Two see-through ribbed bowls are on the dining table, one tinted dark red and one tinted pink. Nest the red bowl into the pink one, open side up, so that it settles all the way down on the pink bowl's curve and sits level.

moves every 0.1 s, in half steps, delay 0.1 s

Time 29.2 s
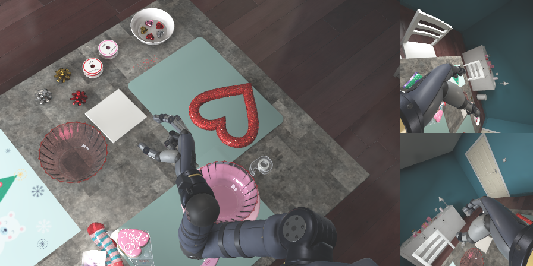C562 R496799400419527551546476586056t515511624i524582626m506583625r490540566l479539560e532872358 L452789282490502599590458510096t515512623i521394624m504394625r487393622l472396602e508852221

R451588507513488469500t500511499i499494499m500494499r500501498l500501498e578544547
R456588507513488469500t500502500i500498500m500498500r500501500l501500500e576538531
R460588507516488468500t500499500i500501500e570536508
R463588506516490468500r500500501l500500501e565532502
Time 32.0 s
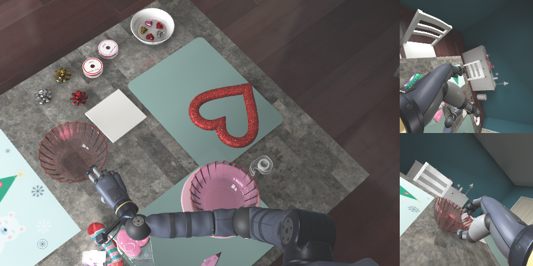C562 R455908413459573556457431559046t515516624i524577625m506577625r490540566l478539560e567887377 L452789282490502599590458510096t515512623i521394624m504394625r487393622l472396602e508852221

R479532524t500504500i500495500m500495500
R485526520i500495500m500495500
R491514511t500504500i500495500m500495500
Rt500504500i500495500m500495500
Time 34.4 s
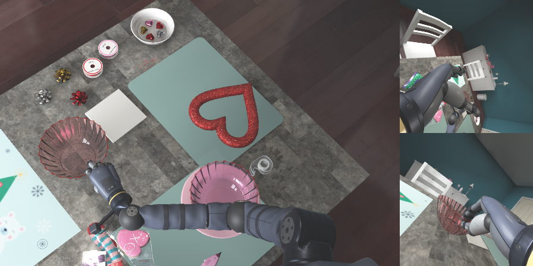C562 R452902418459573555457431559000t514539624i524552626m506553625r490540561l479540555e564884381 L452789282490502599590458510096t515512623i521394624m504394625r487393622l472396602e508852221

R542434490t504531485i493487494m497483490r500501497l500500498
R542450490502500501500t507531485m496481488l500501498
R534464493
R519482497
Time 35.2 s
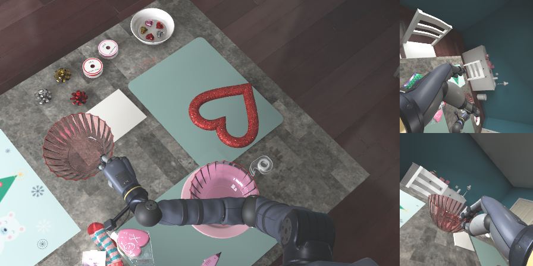C562 R463886416459573556457431559000t513538624i527548625m507554626r490542556l478542551e572885385 L452789282490502599590458510096t515512623i521394624m504394625r487393622l472396602e508852221

R533496488501508503500
R556494481498514504500t510531485i493487494r500501500
R575492473498520504500
R590492469498524504500
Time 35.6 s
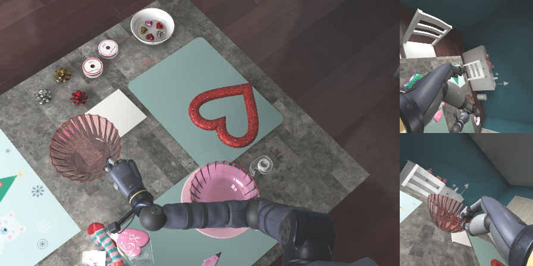C562 R469886413461572557462431561000t513538624i525549625m507554626r490542556l478542551e576886383 L452789283490502599590458510096t515512623i521394624m504394625r487393622l472396602e508852221

R597492468499528506500i499483492
R599494466499528506500i501482492m499486491
R600496465498528504500t503530485i499479490m499490493e548514464
R599496466498528504500t496529485i495477489m500497498
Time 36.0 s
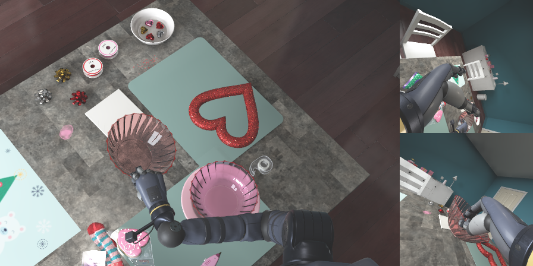C562 R489884407470572563476431568000t524539624i524554627m505544621r490543556l478542551e587891375 L452789282490502599590458510096t515512623i521394624m504394625r487393622l472396602e508852221

R599498466498528506500
R599502466498528506500t494529486i494478490
R600502465498528504500e553508442
R600502465498528504500
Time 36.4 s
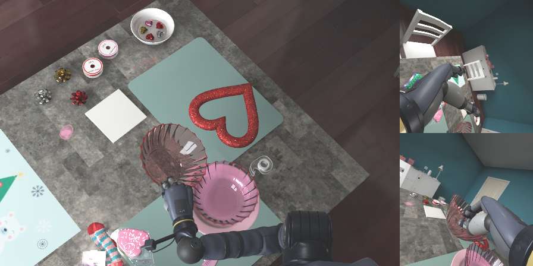C562 R511884400479573566493432573000t523539624i523554627m506546622r490543556l478542551e598893367 L452789282490502599590458510096t515512623i521394624m504394625r487393622l472396602e508852221

R597504466498528504500t493529486
R597506466500528504500e561492439
R597508466500528504500
R597508468498528504500t492529485m499496498
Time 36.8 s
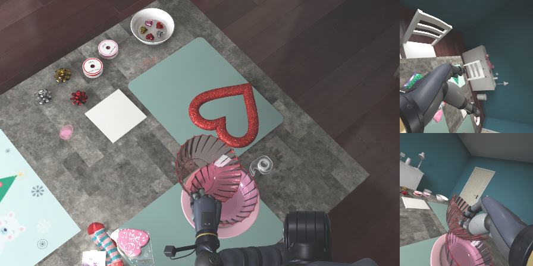C562 R532885393490573567510433574000t522539624i524554627m506547622r490543556l478542551e611892354 L452789282490502599590458510096t515512623i521394624m504394625r487393622l472396602e508852221

R589508471498526504500
R571508476499520502500t491529485i495478490
R551506483500514500500
R528504490500508500500i495479490m500491495
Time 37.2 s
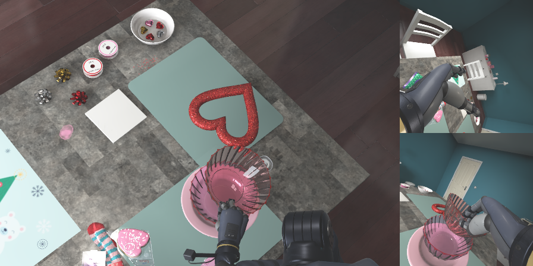C562 R551887387499574567525435572000t520539624i523554627m505550624r490543556l478542551e623888345 L452789282490502599590458510096t515512623i521394624m504394625r487393622l472396602e508852221

Rt494528486i495480491m500488494
hold
Ri495483492m497486492
Rt501527487i495486494m495484491
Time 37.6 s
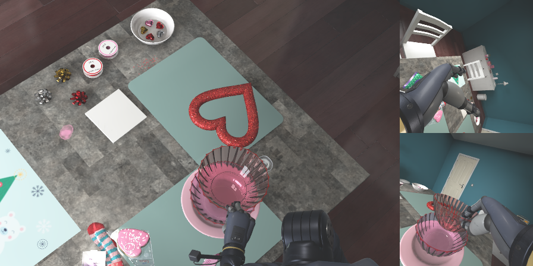C562 R555887385501574567527435571000t512540623i525550625m510554626r490543556l478542551e625887344 L452789282490502599590458510096t515512623i521394624m504394625r487393622l472396602e508852221

R501510498501496498500t509524489i497491496m495481489
R504520495500490496500t517521491i498494497e521490518
R507530494501486494500t518520492i497495497m495480489
R507536494499486493500
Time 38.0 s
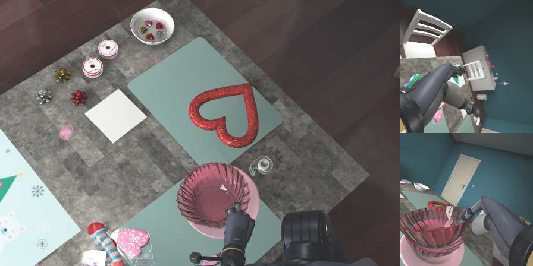C562 R555889385500574567524435572000t499550618i522540622m507555627r490543556l478542551e627886345 L452789282490502599590458510096t515512623i521394624m504394625r487393622l472396602e508852221

R507538494499484493500i497492496
R508536492498484495500
R507528494498486495500
R504520495497490497500
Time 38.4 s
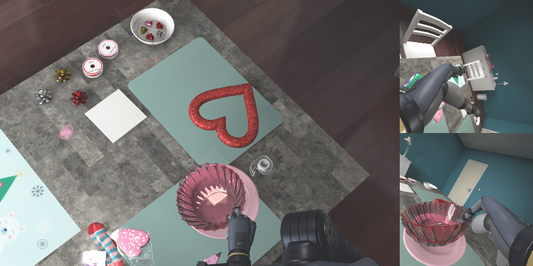C562 R556897384497575566513434574000t499550618i522541622m508555627r490543556l478542551e634882349 L452789282490502599590458510096t515512623i521394624m504394625r487393622l472396602e508852221

hold
R498504499
hold
hold
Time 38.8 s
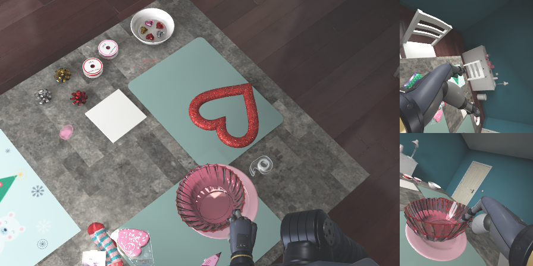C562 R557900383495575565509435576000t499549618i522542622m508555627r490543556l478542551e636881350 L452789282490502599590458510096t515512623i521394624m504394625r487393622l472396602e508852221

hold
hold
R507504503500502504500
R512508507501504509500
R516512509500504511500
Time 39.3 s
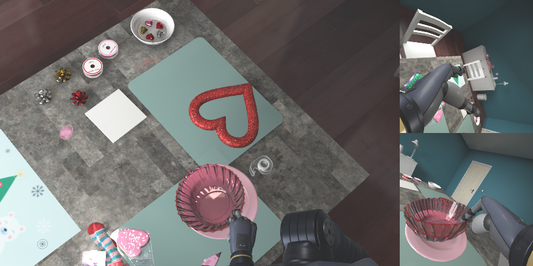C562 R557900383494575566510435575000t499549618i522541622m508555627r490543556l478542551e636880350 L452789282490502599590458510096t515512623i521394624m504394625r487393622l472396602e508852221

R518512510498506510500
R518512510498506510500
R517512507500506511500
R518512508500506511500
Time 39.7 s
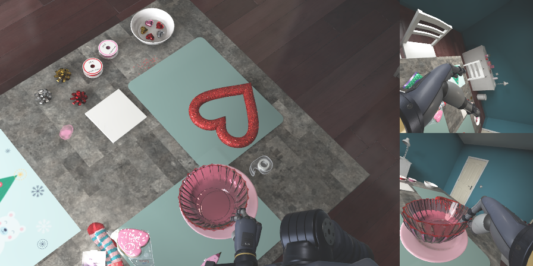C562 R560903385491575565519437575000t499549619i521541622m508555627r490543556l478542551e639878350 L452789282490502599590458510096t515512623i521394624m504394625r487393622l472396602e508852221

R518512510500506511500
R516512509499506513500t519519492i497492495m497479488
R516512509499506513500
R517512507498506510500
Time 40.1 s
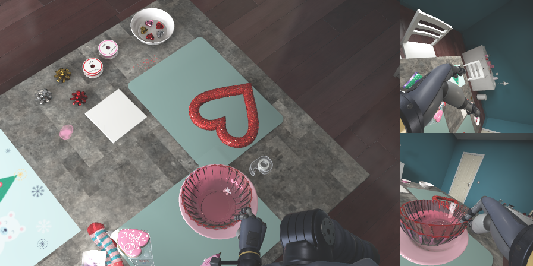C562 R564905387487574566528439574000t498553617i521539621m508555627r490543556l478542551e642876350 L452789282490502599590458510096t515512623i521394624m504394625r487393622l472396602e508852221

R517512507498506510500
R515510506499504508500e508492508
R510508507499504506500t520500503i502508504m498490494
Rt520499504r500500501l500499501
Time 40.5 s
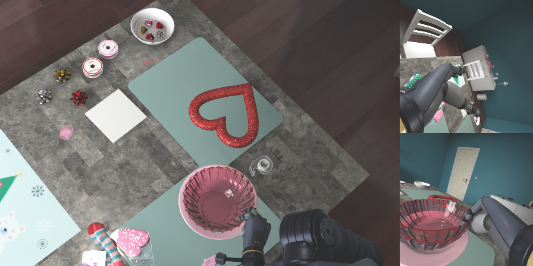C562 R567908389484574566535442574000t496556615i519535618m507552627r490543556l478542551e644874351 L452789282490502599590458510096t515512623i521394624m504394625r487393622l472396602e508852221

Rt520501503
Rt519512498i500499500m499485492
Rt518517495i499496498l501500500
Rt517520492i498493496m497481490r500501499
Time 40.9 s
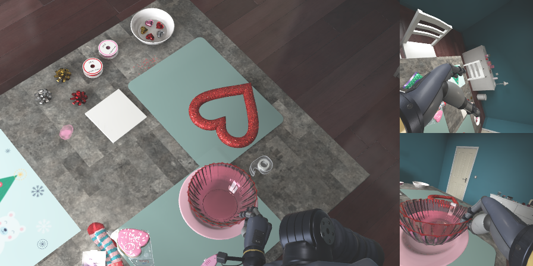C562 R568908389484574566537443573000t500546620i521543623m508555628r490542557l478541552e644874351 L452789282490502599590458510096t515512623i521394624m504394625r487393622l472396602e508852221

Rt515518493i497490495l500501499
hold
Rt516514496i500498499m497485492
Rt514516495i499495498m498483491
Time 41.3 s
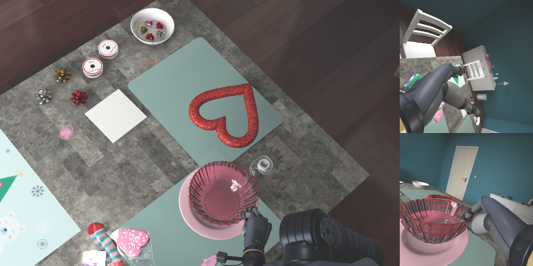C562 R568908390484574566537443573000t500547620i521541622m507555628r490543556l478542551e644874351 L452789282490502599590458510096t515512623i521394624m504394625r487393622l472396602e508852221

Rt513511496i500499499m498487492r500499501l501499501
R500498500501498498500t511498501i502510503m501500498r500500503l501498504
R500498500501496498500t517485504i502522503m503509498r500498508l501498507
R500496500500494496500t515481505i502525503m501516501r500498505l500499504
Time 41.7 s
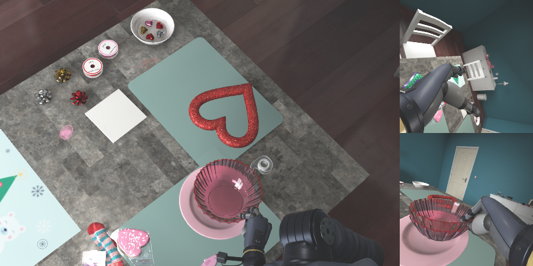C562 R568908389484574566536442573000t498545620i522542623m505555627r490543557l478541552e644874351 L452789282490502599590458510096t515512623i521394624m504394625r487393622l472396602e508852221

R499496497501490492500t513482503i501519500m500513498r500499503
R498496495502484490500t511488501i500510500m500507498r500500502l500500502
R495494491504478486500m500500498r500500502
R494492489503472482500t502499500m500498500
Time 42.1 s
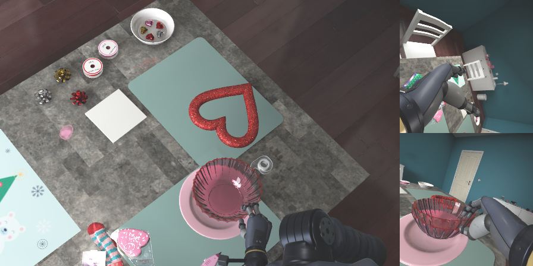C562 R567907389483574565528440575028t515525624i524567625m506570626r490541563l478540557e646872354 L452789282490502599590458510096t515512623i521394624m504394625r487393622l472396602e508852221

R495492487503468477500t497503500m500497500r500500502
R494490489503468477500t496504500r500499501l501499501
R493492491504468480500r500499501
R492494492504468480500
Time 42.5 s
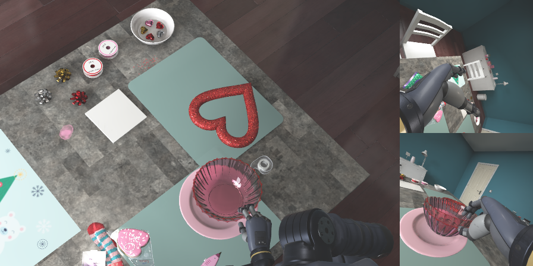C562 R566906386480575563501436577028t516525624i524567625m506568625r490541565l478540559e650867361 L452789282490502599590458510096t515512623i521394624m504394625r487393622l472396602e508852221

R496494489503472482500
R500490485502478486500
R501492483502486490500
R501496483502492494500
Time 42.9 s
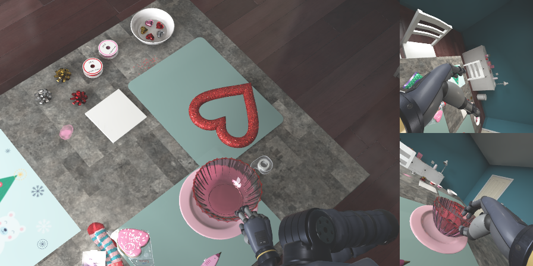C562 R565904384477576560478436573026t515526624i524567625m506567625r490540566l479539560e652861368 L452789282490502599590458510096t515512623i521394624m504394625r487393622l472396602e508852221

R500498489501496498500
hold
hold
R511508505e501492513
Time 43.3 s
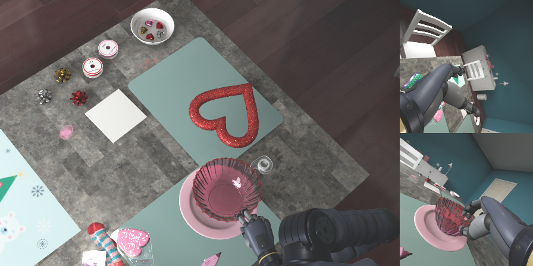C562 R565903381477577560473436572026t515526624i524567625m506567625r490540566l479539560e653860368 L452789282490502599590458510096t515512623i521394624m504394625r487393622l472396602e508852221

R518516508
R514524508
R507526505
R502520501
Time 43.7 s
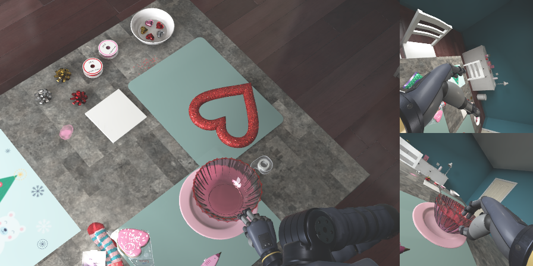C562 R568906383477577560473436572026t515526624i524567625m506567625r490540566l479539560e653858370 L452789282490502599590458510096t515512623i521394624m504394625r487393622l472396602e508852221

R501516498
R500514500
R500512500
R500508500
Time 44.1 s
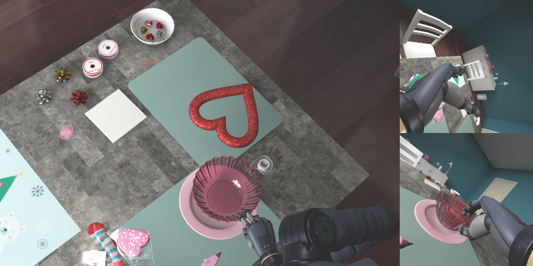C562 R568910383477576560473436572027t515526624i524567625m506568625r490540566l479539560e653860370 L452789282490502599590458510096t515512623i521394624m504394625r487393622l472396602e508852221

R500502500
R500488500
R500476500
R500466500
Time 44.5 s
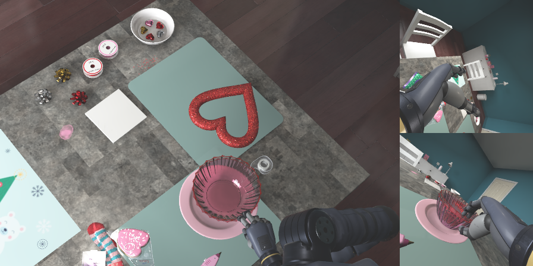C562 R568910383477577560473436572027t515526624i524567625m506568625r490540566l479539560e653860370 L452789282490502599590458510096t515512623i521394624m504394625r487393622l472396602e508852221

R500466500
R500478500
hold
hold
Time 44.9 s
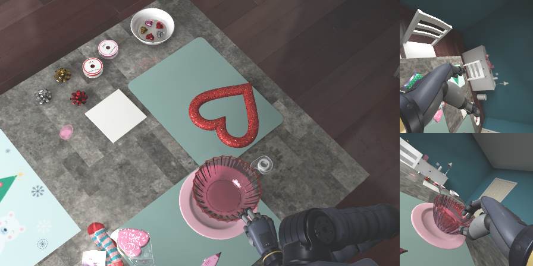C562 R568904383477577560473436572026t515526624i524567625m506567625r490540566l479539560e654857370 L452789282490502599590458510096t515512623i521394624m504394625r487393622l472396602e508852221

hold
R500486500506500502500t500491500i500509500m500509500
R500470500511500505500t500483500i500517500m500517500
R500452500518500508500t500483500i500516500m500517500
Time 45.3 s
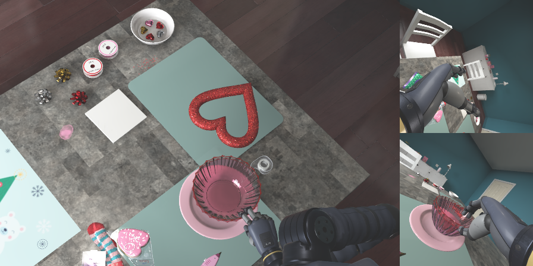C562 R568902383476575562474434570035t515522624i524572626m506572625r490540566l479539560e654857370 L452789282490502599590458510096t515512623i521394624m504394625r487393622l472396602e508852221

R498436504526500511500
R496426509529500513500t500496500e501494509
R494426515529500514500
R493438517523500512500
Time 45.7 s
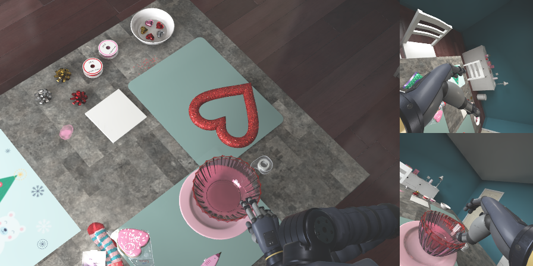C562 R567887384470560574479420557062t515508624i524585626m506586625r490540566l479539560e655856370 L452789282490502599590458510096t515512623i521394624m504394625r487393622l472396602e508852221

R494456515518500508500 L500500500
R496476509511500505500
hold
R500498500
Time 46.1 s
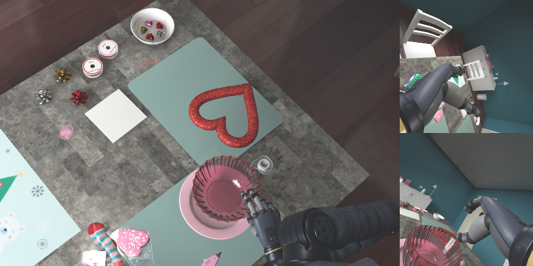C562 R566879387468550580484414548062t515508624i524585626m506586625r490540566l479539560e655855372 L452789282490502599590458510096t515512623i521394624m504394625r487393622l472396602e508852221

hold
hold
hold
hold
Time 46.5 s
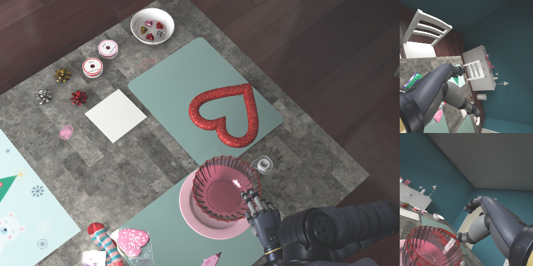C562 R566879387468550580484413547062t515508624i524585626m506586625r490540566l479539560e655855372 L452789282490502599590458510096t515512623i521394624m504394625r487393622l472396602e508852221

hold
hold
hold
hold
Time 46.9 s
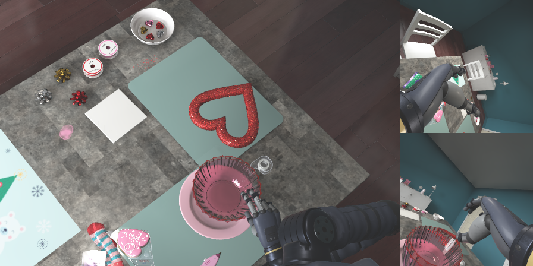C562 R566879387468550580484413547062t515508624i524585626m506586625r490540566l479539560e655855372 L452789282490502599590458510096t515512623i521394624m504394625r487393622l472396602e508852221

done
